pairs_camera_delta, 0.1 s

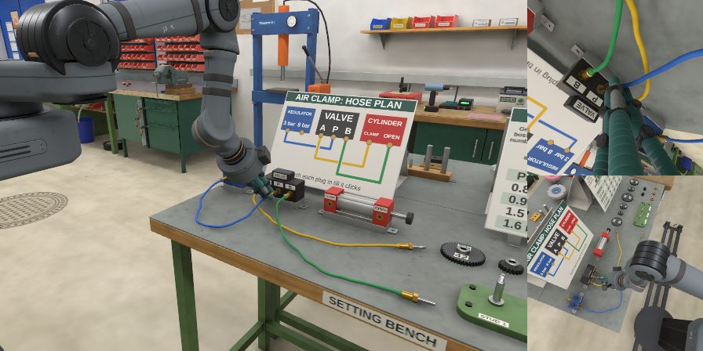R 10 49 983, 40 51 77, -42 84 -34, 11. Camera 1283, 0 -94 -34

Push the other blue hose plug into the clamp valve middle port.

position x=+2 y=-1 z=+3 grip=-11
